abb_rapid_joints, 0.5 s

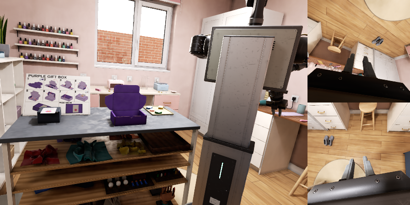R joints 93 9 -132 124 -81 -44 51, 465 -211 960, 54 -20 -82, -32 -95 2, 26. L joints 82 1 -113 109 -69 -50 -2, 478 -14 957, 57 -18 -80, 31 95 0, 26. Torso joints 845. Base. Camera -999 -90 1238, 84 49 -23, 52 -85 9
T_ROB_R: MoveAbsJ [92.5,9.0,-131.5,123.6,-81.4,-43.7,50.9], vmax, fine, tool0;
T_ROB_R: g_MoveTo 26.2;
T_ROB_L: MoveAbsJ [82.5,0.9,-112.5,108.6,-69.2,-50.5,-1.9], vmax, fine, tool0;
T_ROB_L: g_MoveTo 25.8;
Set_torso [845.0];
Set_base [0.0,0.0,0.0];

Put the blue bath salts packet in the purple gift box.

T_ROB_R: MoveAbsJ [92.2,12.7,-131.9,123.8,-79.3,-45.9,47.0], vmax, fine, tool0;
T_ROB_L: MoveAbsJ [82.4,-1.4,-112.0,105.3,-69.3,-48.9,-2.9], vmax, fine, tool0;
Set_base [0.5,0.0,10.6];
